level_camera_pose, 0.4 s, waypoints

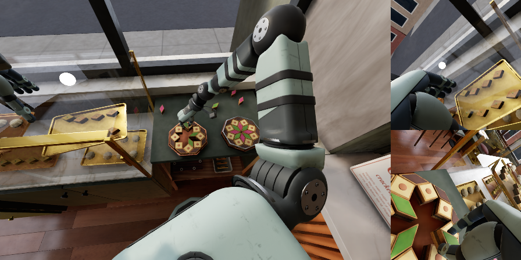R -42 559 371, 0 100 2, -94 1 -35, 7, tips 13 25 105, 13 52 106, 5 37 58, -8 35 51. L -352 223 209, 0 100 0, 50 0 -87, 81, tips 13 10 103, 18 -89 104, 3 -89 105, -11 -90 102. Base. Head -30 58. Camera 616, 0 85 53, 100 0 0
R490640343500600502406501465007t500500500i500500500m500500500r500500500 L412556302500600500550500413081t500500500i500500500m500500500r500500500 B500500500 E500500

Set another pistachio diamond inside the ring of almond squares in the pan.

R488641338500600501410501457000t501505499i501495499
